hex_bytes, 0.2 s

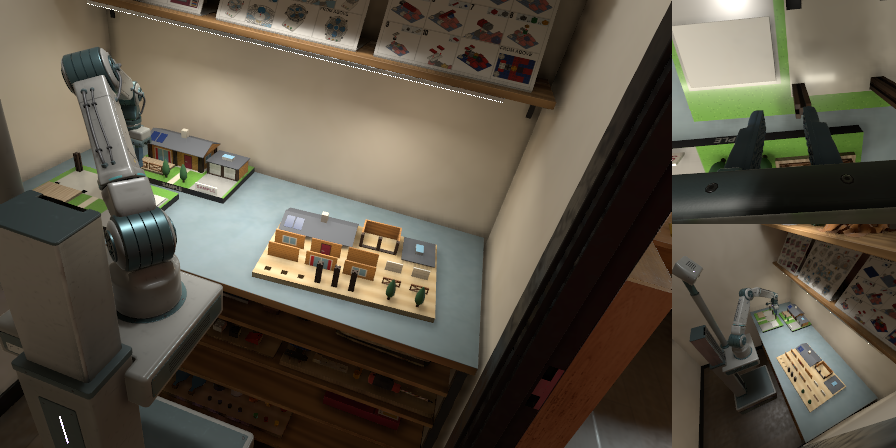R -538 735 1315, 0 100 0, -96 0 28, 33. Base. Camera 854, 8 55 83, 99 -15 0

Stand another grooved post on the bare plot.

8825D975D7FF7FA7E2B42800800800
